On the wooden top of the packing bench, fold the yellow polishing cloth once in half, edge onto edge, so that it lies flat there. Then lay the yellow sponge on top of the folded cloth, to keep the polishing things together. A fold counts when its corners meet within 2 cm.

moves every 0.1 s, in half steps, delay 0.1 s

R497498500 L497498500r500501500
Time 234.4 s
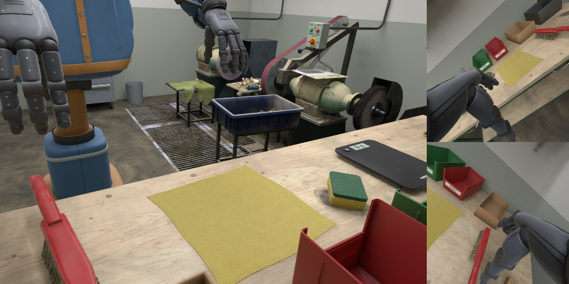C526 R449532345500600500548500412096t517487622i529606624m506607625r482607621e361503379 L507535450500600500452500588096t517513622i529394623m506393625r482393621e495508547

R506502503t500506502i499494501m500494500r501494500 L503502489t500495502i499506501m500506500r501506500
R521510507500498500500t500511502i499489501m500488500r501488500 L514508469500498500500t500489502i499511501m500512500r501512500
R540520508t500512501i499488501m500488500r501488500 L526516444i499512501m500512500r501512500
R554528510499498499500t500512500i499488500m500488500r501489500 L537524424499496499500t500489500i499512500m500512500r501512500
R561532512499496499500t500510500i499488500m500488500r501488500 L542530413499496499500t500490500i499512500m500512500r501512500
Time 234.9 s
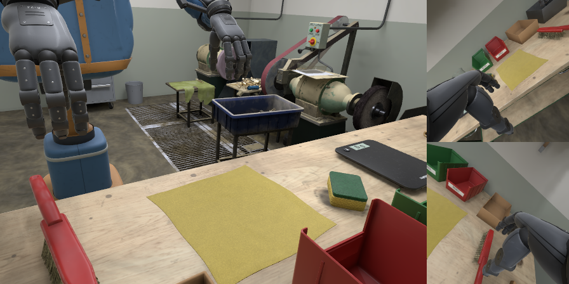C526 R455536346500600500549500413079t517499624i528594625m506595625r483594621e366503380 L511538441500600500451500587080t517502624i528406625m506405625r483406621e499510540

R562534513499496499500t500507500i500496500m500493500r501494500 L541532411499496499500t500490500i499509500m500511500r501510500
R560534513499496499500t500511500i500496500r501494500e557480521 L539530413499496499500t500496500m500505500r500505500
R558536514499496499500t500502500m500498500r500498500e554468516 L538532412497496500500t500497500m500503500r500502500
R558538512499496499500t500501500i500499500m500499500r500497500e560462521 L539534413496496499500t500497500
R558540512499496499500t501513498i499492499m500494499e567458531 L538538414497496497500
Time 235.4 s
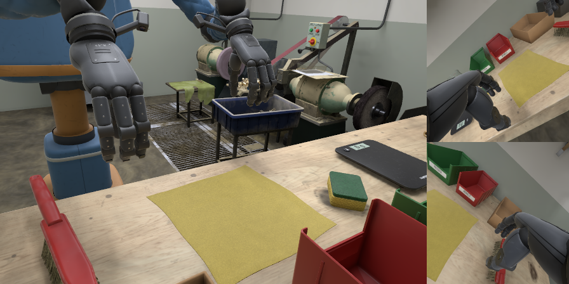C526 R473546350500600500552500415058t517511624i527584625m506585625r484584621e381499386 L523548416500600500448500585059t517492624i527417625m506417625r484417621e503517516

R550536512t500501500i500498500m500497500e566460538 L534536424t500498500i500503500m500501500
R538528509500498497500t500508500i500494500m500496500e562466545 L526530439499498499500t500492499i500506499m500503499
R523516505t499494500i500503500m500501500e545478540 L515518462t500498500i500501500m500501500
Rm500501500e523488519 L504504484t500501500i500497500m500499500
hold
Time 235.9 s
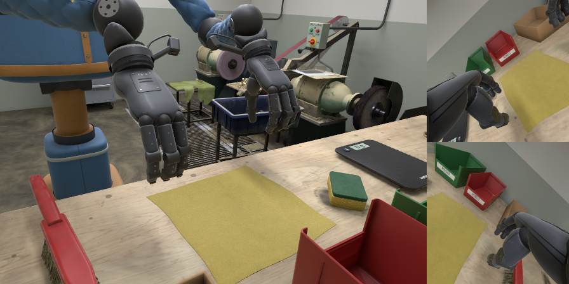C526 R485555351501600499554499416050t517515624i527580625m506582624r484583621e397490396 L531556400501600500446501584050t517486624i527420625m506419624r484417621e502519497

hold
hold
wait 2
L494496503
hold
hold
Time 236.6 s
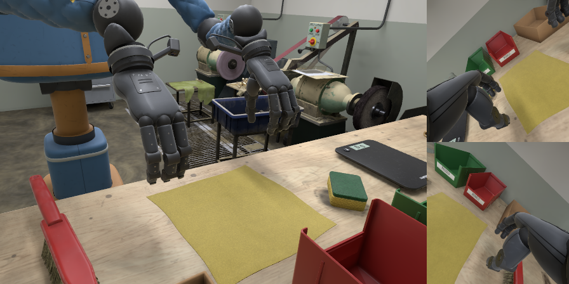C526 R485555351501600499554499416055t516511623i527583624m506582624r484583621e397490396 L531556400501600499446501584055t517489624i527417625m506418624r484417621e502520497

L499496501
hold
hold
Re500506497 L496494501e500508494
Le500512494
Re497512492 Le503514494
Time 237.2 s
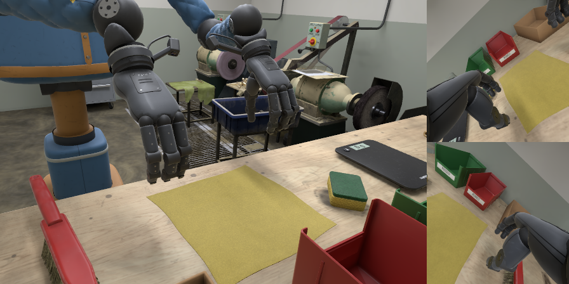C526 R485555352501600499554499416055t516511623i527583624m506582624r484583621e397490396 L531556401501600499446501584055t517489624i527417625m506418624r484417621e502520497

R496492501e496514490 Le506514494
Re494518489 L499496501500498500500e508516494
Re496518487 Le508518494
Re496520487 Le508522491
Re497522486 Le508524491
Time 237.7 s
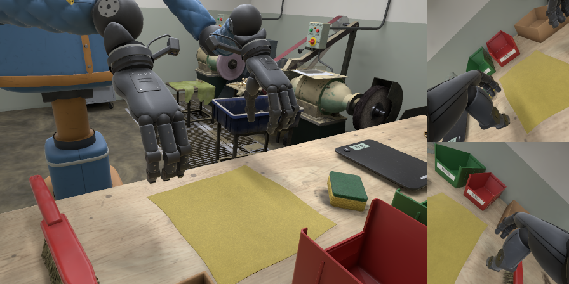C526 R485554351501600499554499416055t516511623i527583624m506582624r484583621e394496391 L531555401501600499445501584055t517489624i527417625m506418624r484417621e504526496

Re498522487 Le511524491
Re498524487 Le511526491
Re497526486 Le511528488
Re500526486 Le512530487
Re500524486 Le512530487
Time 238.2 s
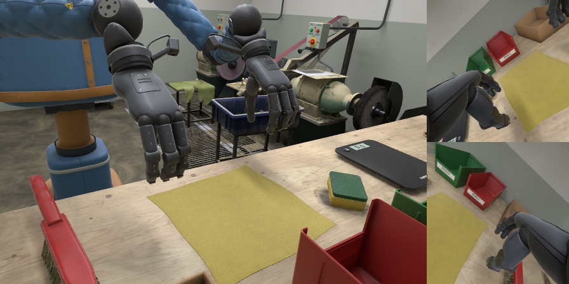C526 R484554352501600499554499416055t516511623i527583624m506582624r484583621e392502387 L531555400501600499445501584055t517489624i527417625m506418624r484417621e506532495

Re501524487 Le512528487
Re503524489 Le512528487
Re503524489 Le512528484
R496496501e503524489 Le512528484
Re504524490 Le512528484
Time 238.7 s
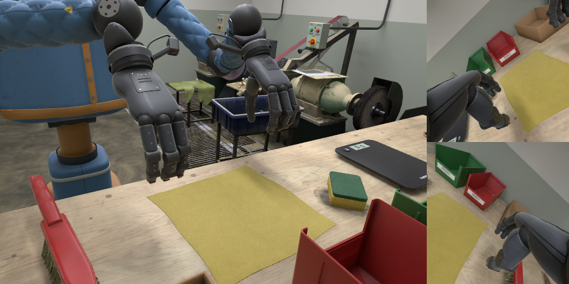C526 R484554352501600499554499416055t516511623i527583624m506582624r484583621e392509383 L531555400501600499445501584055t517489624i527417625m506418624r484417621e509540492

Re504524490 Le514526483
Re504524490 Le514526483
Re505522491 Le512526481
Re505520491 Le511526480
Re507520490 Le512526481
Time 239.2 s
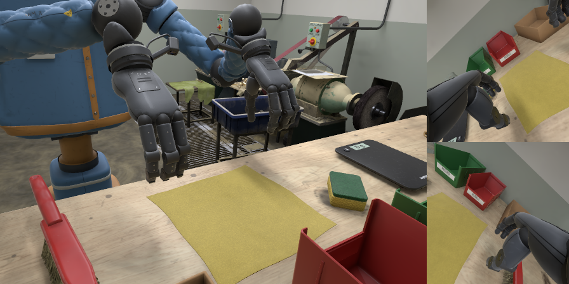C526 R484554351501600499554499416055t516511623i527583624m506582624r484583621e392517379 L531555400501600499445501584055t517489624i527417625m506418624r484417621e514549487

Re507522490 Le514526480
Re507524490 Le512526479
Re508522491 Le512524479
Re508522491 Le512524479
Re508520491 Le511522480
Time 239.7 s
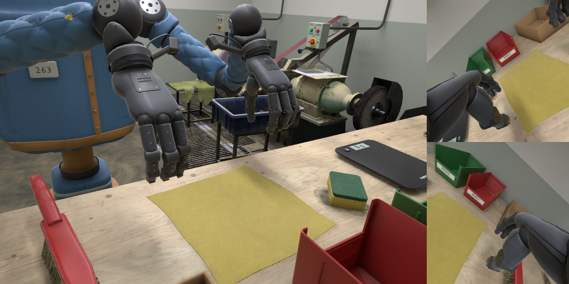C526 R484554351501600499554499416055t516511623i527583624m506582624r484583621e393523376 L531555400501600499445501584055t517489624i527417625m506418624r484417621e516554483

R496500501e507516493 Le511518483
Re507512496 L496498501e508514486
Re506510497 Le505512489
hold
R497498500e506506500 Le503506491
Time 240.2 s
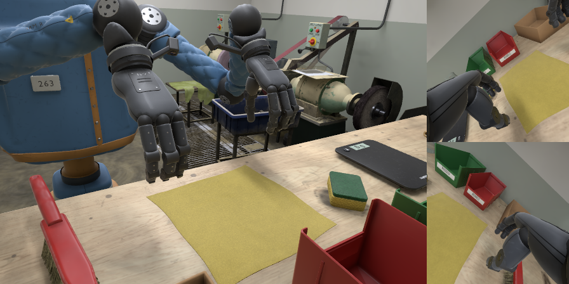C526 R484554352501600499554499416055t516511623i527583624m506582624r484583621e394527374 L531555400501600499445501584055t517489624i527417625m506418624r484417621e519559479

Re506506500
hold
hold
hold
hold
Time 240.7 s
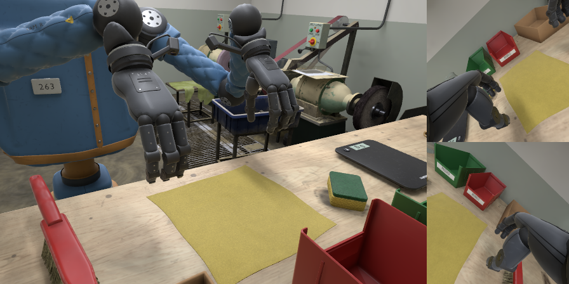C526 R484554351501600499554499416055t516511623i527583624m506582624r484583621e394528374 L531555401501600499445501584055t517489624i527417625m506418624r484417621e520560478

hold
R513516504e510496510 L507512481
R528532508499498499500e523490517 L518526461
R541550509e529488525 L527544443500498500500
R544562509500498500500e536488535 L530556434
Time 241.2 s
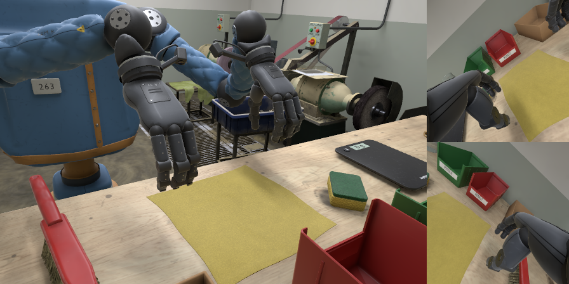C526 R489559352501600499555498416055t516511623i527583624m506582624r484583621e396527375 L534560395501600499445501584055t517489624i527417625m506418624r484417621e519560476

R537564508500496500500e533494535 L523558444499498499500
R523554505e525498526 L516554463
R507540504e513504515 L507544479499498499500
R500526503e507506510 L501530490
R499514501 L499514499
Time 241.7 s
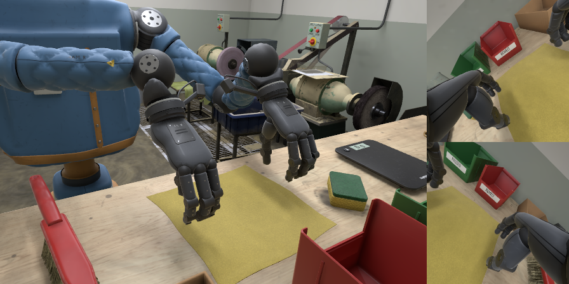C526 R497575354501600499556499417055t516511623i527583624m506582624r484583621e403525382 L539574383501600499444501583055t517489624i527417625m506418624r484417621e515564471

hold
L499498501
hold
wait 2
R493496502 L496496501
R492494503 L494496500
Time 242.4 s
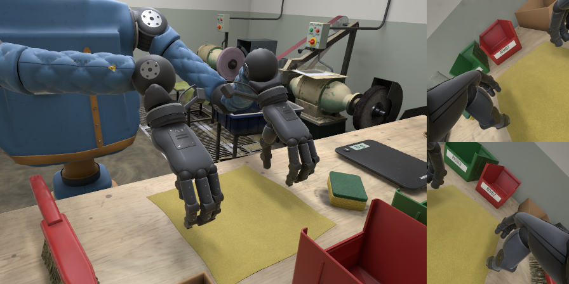C526 R497576354501600499556499417055t516511623i527583624m506582624r484583621e403526382 L540576383501600499444502583055t517489624i527417625m506418624r484417621e515565472

hold
hold
hold
R497512500 L501510501
R497526500 L503524500
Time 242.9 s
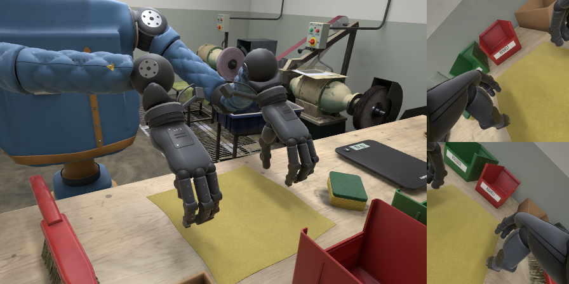C526 R496576354501600499556499417055t516511623i527583624m506582624r484583621e403526382 L539576383501600499444502583055t517489624i527417625m506418624r484417621e515565472

R497536500 L503536500
R497536500499500499500 L500536500
R496532501 L499530501
R497520500 L497522503
R496514501 L496514501
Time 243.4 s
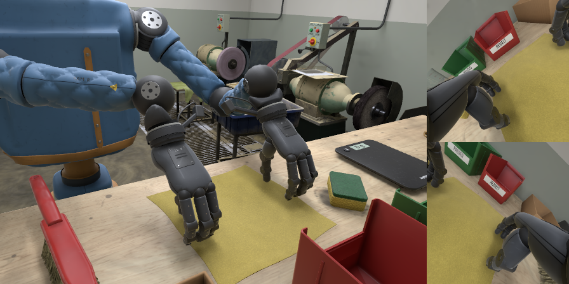C526 R497585353501600498556498417055t516511623i527583624m506582624r484583621e403531383 L540585383501600499444501583055t517489624i527417625m506418624r484417621e513568474

R497510503 L497508500
L497508500
Rt501499501
hold
L497508503
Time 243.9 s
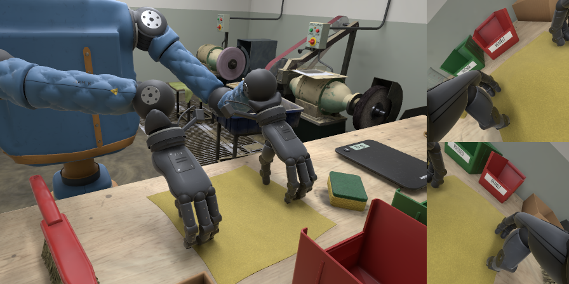C526 R497586353501600499556498417055t516511623i527583624m506582624r484583621e404532384 L540586383501600499444502583055t517489624i527417625m506418624r484417621e513568474

R496510501t501503500i500497500m500497500r500497500 Lt500497500i500503500m500503500r500503500
Rt501505500i500495500m500495500r500495500 L497510503t500495500i500505500m500505500r500505500
R496512501i500495500r500495500 Lr500505500
Rt501505500i500495500m500495500r500495500 Lt500495500i500505500m500505500r500505500
R497510500i500495500m500495500r500495500 L499508501i500505500m500505500r500505500
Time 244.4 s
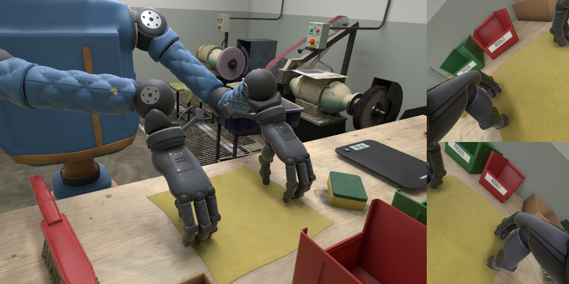C526 R497586354501600499556499417049t516513623i526578624m506578624r485578621e404532384 L540586383501600499444501583050t517488623i526422625m506422624r485422621e513568474

Ri500495500m500495500r500495500 Lt500495500i500505500m500505500r500505500
Rt501505500i500496500m500495500r500495500 Lt500499500i500505500m500505500r500505500
Ri500496500m500495500r500495500 Li500505500m500505500r500505500
Rt501506500i500496500m500495500r500495500 Li500505500m500505500r500505500
Rt501501500i500496500m500495500r500494500 Li500505500m500505500r500505500
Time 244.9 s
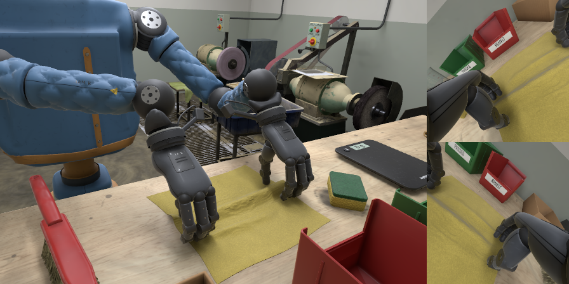C526 R497586354501600499556499417041t516513623i526571624m506570624r485570621e404532385 L540586383501600499444501583043t516489623i526429625m506430624r485430621e513568474

Ri500496500m500495500r501494500 Li500505500m500505500r500505500
Ri500496500m500495500r501494500 Li499505500m500505500r500505500
Ri500496500m500496500r501494500 Li499506500m500505500r500505500
Ri500496500m500496500r501494500 Li499506500m500505500r500505500
Ri500496500m500496500r501494500 Li499506500m500505500r500505500
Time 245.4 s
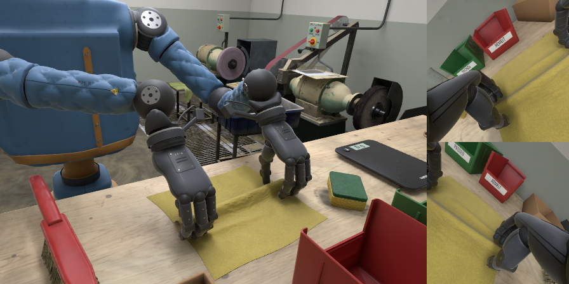C526 R497586354501600499556499417035t516512623i525565625m506563624r486561621e404532384 L540586383501600498444502583036t516489623i525436625m506437624r486437621e513568474

Ri500496500m500496500r501494500 Li499506500m500505500r500505500
Ri500495500m500496500r501494500 Li499506499m500505500r500505500
Ri500495500m500496500r501494499 Li499507499m500505500r500506500
Ri500495500m500496500r501494499 Li499506500m500505500r501506500
Ri500495500m500496500r500495500 Li500505500m500505500r501506500
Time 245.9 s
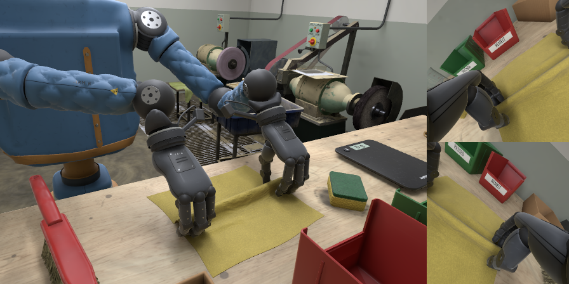C526 R497586354501600499556498417028t516512623i524558625m506557624r487551621e404532384 L540586383501600498444502583026t516488623i524446625m506446625r487447621e513568474

Ri500495500m500496500 Li499506499m500505500r501506500
Ri499495500m500496500 Lm500505500
Ri499494499m500495500 Lt501489500m500500499
Ri499494499m500495500 Lt501483499i500504499m500501499
Rt501507500i500497499m500498500 Lt501478498i499507498m500502499
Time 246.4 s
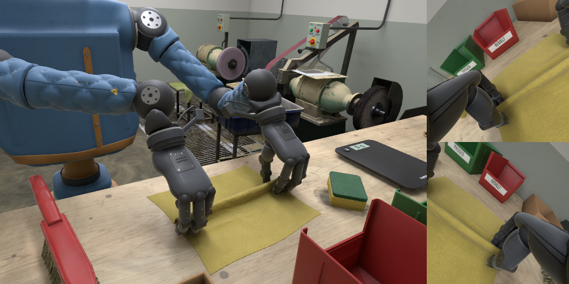C526 R497586354501600499556498417022t516512623i524550624m506550624r487548621e404532384 L540586383501600499444501583018t517486624i524452624m506451624r487452621e513568474

Rt501514499i500498499 Lt501481497i499507497m500504499
R497508500t502519498i500495498m500499499 Lt501486497m500505499
R496500499t502522497i500495498m500497498 L497496500t501490498i500503499
R496486499t502517498i500497499m500495499 L497484500499500499500
R497466497497500497500 L499466499497500497500t501491498
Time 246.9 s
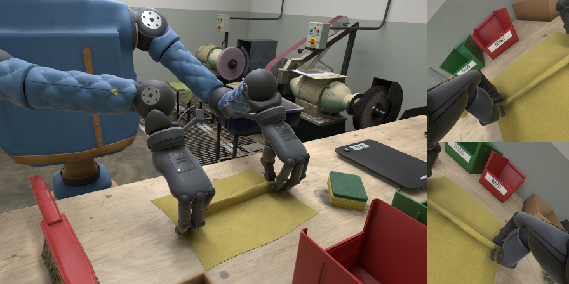C526 R497586353501600499556499417001t517528622i523543622m506547623r487548621e404532384 L540586383501600499444501583000t517470622i523455623m506455623r487453621e513568474

R497450500494500494500t501511498 L499448501496500496500t501490498
R497448500493500496500t501511497e498472493 L499446499493500496500
R499454496493500496500t501511497 L501456496493500496500
R500472497 L501472496t501490497
hold
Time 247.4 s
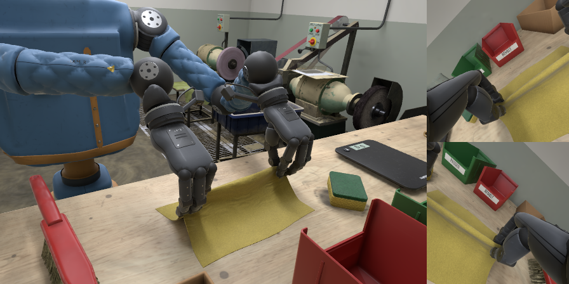C526 R498575352504600494556493418000t517530623i523545623m506545623r487548621e402526381 L541574382504600494444507582000t517470623i523455623m506455623r487453621e515565472

hold
hold
R499480499497500497500 L499480499496500496500
R501460496491500495500 L503460494490500493500
R504442490487500490500 L507442490487500490500
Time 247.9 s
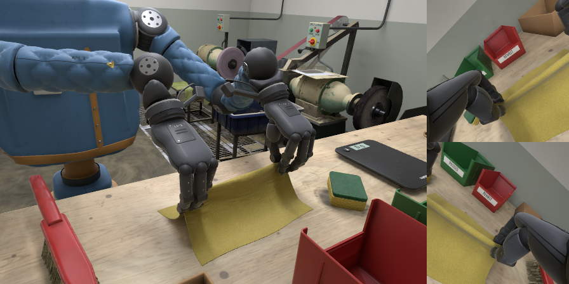C526 R498571351506599491556489418000t517530623i523545623m506545623r487548621e402524380 L542571381506599491444511582000t517470623i523455623m506455623r487453621e515564472

R508438483484500488500 L510436484486500489500
R509442479486500489500 L511442480484500490500
R511454480486500492500 L512454479486500492500
R511468483490500493500 L512466481490500493500
R507478487493500496500 L507480487494500494500
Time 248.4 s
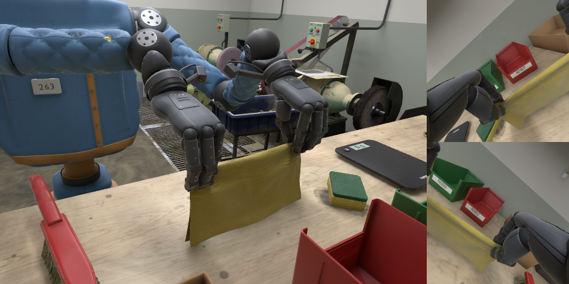C526 R502558346514597479555475420000t517530623i523545623m506545623r487548621e402520380 L546558376514597479445525580000t517470623i523455623m506455623r487453621e516561469

R494496500494500497500 L494496500496500496500
R483514517496500496500 L485514516496500496500
R475530532496500496500e475514476 L477528533494500497500
R470538540496500496500 L471538542494500497500
R468542544493500496500 L470542543494500494500
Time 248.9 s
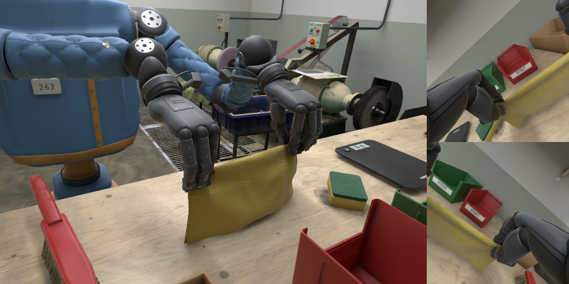C526 R500561349517595475554469421000t517530623i523545623m506545623r487548621e399521377 L543561379517595475446531579000t517470623i523455623m506455623r487453621e515565474

R467546543493500496500e478540485 L468544542494500494500
R468546542496500496500e480552489 L470544543494500497500
R470544543496500496500e484548493 L470544543494500497500
R470544540494500497500e484554499 L468544542496500496500
R470542540494500497500e484554502 L470542540494500494500
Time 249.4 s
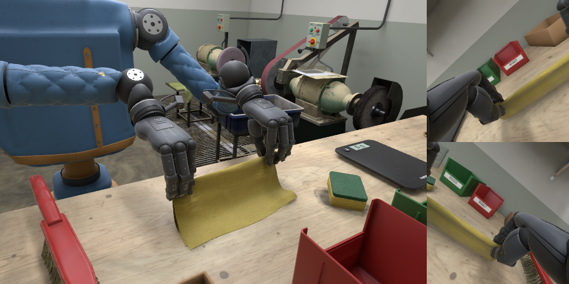C526 R492574361521593469552462423000t517530623i523545623m506545623r487548621e393531373 L535574390521593469448537577000t517470623i523455623m506455623r487453621e511575491

R472538537496500496500 L474536536494500497500
R478532532494500497500e490538504 L477532530496500499500
R483524523e493536507 L483522523497500497500
R488518516499500499500e493530507 L488516516
R492506509e496516504 L492508509
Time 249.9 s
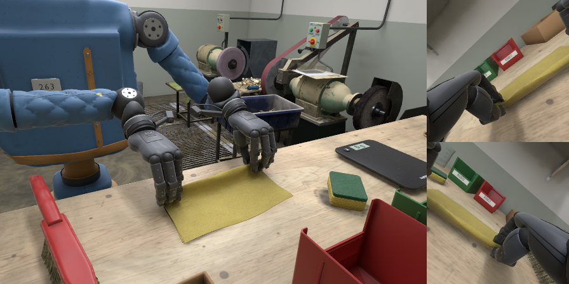C526 R486583369524591465551458425000t517530623i523545623m506545623r487548621e389543374 L530583398524591465449542575000t517470623i523455623m506455623r487453621e504580505

hold
hold
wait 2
Rt501510498 L496494501499500499500t501490498m500501500r500499500
R496494501t501502500i501506502m500510502r499510502 Lt500501502i501490503m500487504r499489503
R494490503t500485502i503530505m500529504r498528503 L496492504t500520504i503463506m500462505r497469504
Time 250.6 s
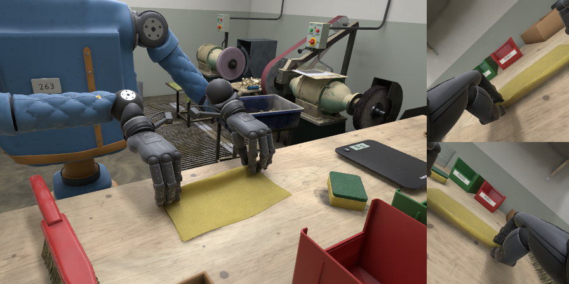C526 R486584369524591465551458425000t517531623i523546623m506545624r487548621e388545374 L529584399524591465449542575000t517470623i523455623m506454624r487452621e503581507

R494486506t500474501i504542502m500538502r497538501 L494484506t500535501i504452503m500452502r496452500
R493478507t500475500i503535500m500534499r497528499 L497472506t501532499i504456498m500459497r497463498
R492470509t500485499r499513497 L503464506501498501500t500531495i503475496m500477496r498480497
R490456507503500503500i501508497r499507498 L517452500504492504500t500517496m500490497r499490497
R490444504504500504500 L530448492506484508500t500505499m500496499
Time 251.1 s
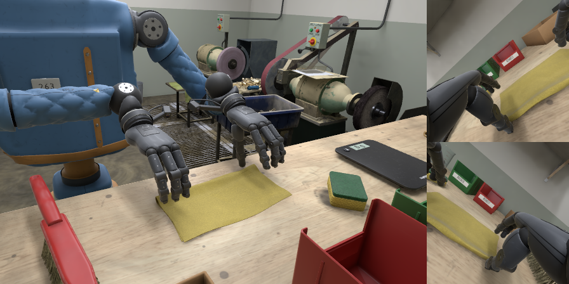C526 R485580371524591465551458425065t517506624i527586626m506588625r484586622e388543373 L530579400524591465448542574087t517505624i528402626m506401626r483404623e505579506

R490434499509500505500i500502499e501462487 L542454482509478511500t500498501
R487430493513500507500e500458486 L552460475512474514500
R483428486513500510500e494460486 L559464471512472514500r500499500
R477432483513500510500e490462485 L560470472512472514500
R471436475513500510500 L562476470510472515500
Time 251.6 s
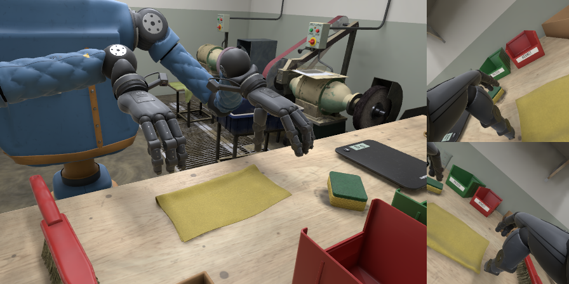C526 R482563370518595473554468422070t517503623i527590624m506590625r484590621e388534370 L542568395519596478430529565095t517509623i529399625m506398625r482398621e512573487

R464444468513500510500 L563482469510472515500
R457452464514500508500 L563488469512472514500
R453458463513500507500 L564492470510472513500
R448466459511500508500 L564498470510472513500
R447474460511500508500 L563504472510474513500
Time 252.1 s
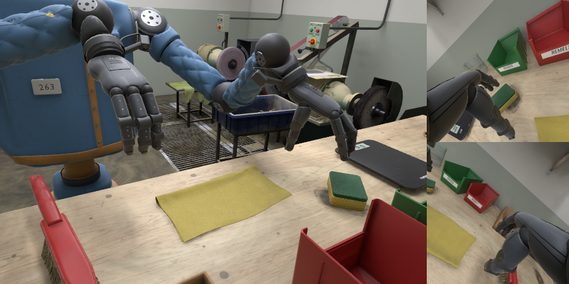C526 R471548360510599487556484419070t517503623i527590624m506590625r484590621e378526363 L562565386507600493410509544094t517509623i529399625m506398625r482397621e515558462

R451482464510500507500e461488482 L557512475507480510500
R457486470 L546520481506484506500
R466490478501500501500 L531526488
R474496486 L517526494500498500500
R486496495 L507516498
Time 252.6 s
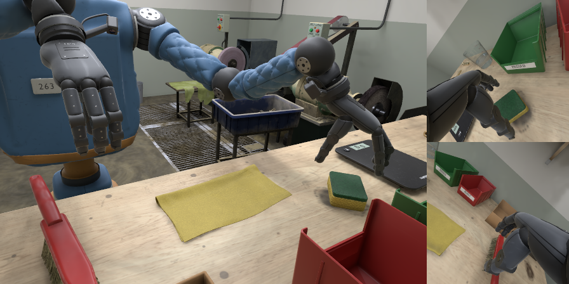C526 R460545352506600492556491418070t517503623i527590624m506590625r484590621e370524359 L574569381500600500405500530094t517509623i529399625m506398625r482397621e514548453

hold
R496498501
hold
L497500503t500495501i500503500m500503500r500503500
L499520501500496500500t500490501i499508500m500508500r501509500
